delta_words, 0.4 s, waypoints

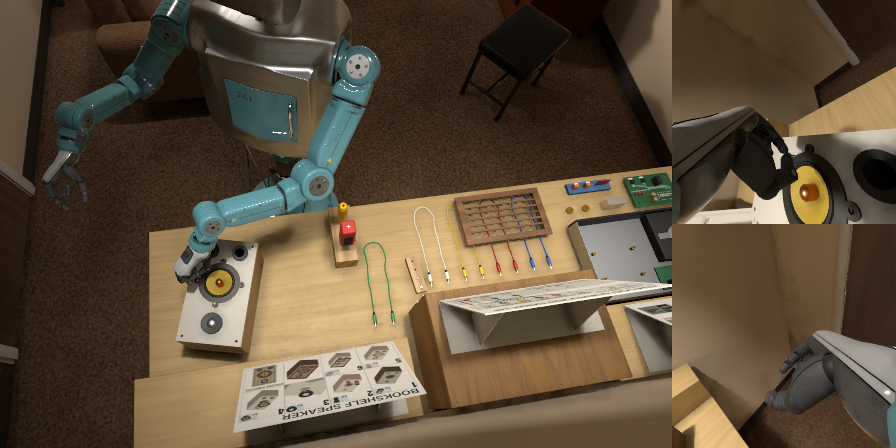R -644 1110 508, 36 64 -68, -88 0 -48, 20, tips 15 22 124, 16 71 125, 6 43 74. L -327 1220 342, 17 97 -20, 79 -1 62, 0, tips 17 -35 107, 19 -54 108, 7 -44 65. Base. Camera 2238, 4 92 38, 100 -4 0

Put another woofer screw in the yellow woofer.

R right 0 tipaway 0 open 1t500500500i500500500m500500500 L left 13 down 20 near 2 tipaway 0t500496498i500504498m500500500 B500500500
